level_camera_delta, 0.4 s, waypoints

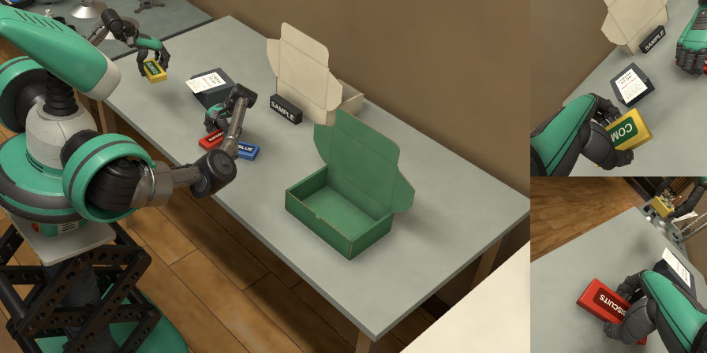R -136 1267 1561, 1 100 -1, -72 1 69, 44, tips 16 15 124, 21 75 125, 4 74 125, -13 74 122, -27 71 109. L -345 1140 1737, 0 100 0, -87 0 -49, 50, tips 14 -11 124, 21 -76 126, 4 -76 126, -12 -77 122, -27 -73 109. Base. Camera 2066, 1 68 73, 100 -1 0

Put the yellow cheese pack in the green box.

R500464500500500500485t499513498i500493499m500495499r501497499l500500500 L500499500500500500485t501485499i501508499m500505499r500502500l500500500 B500500500
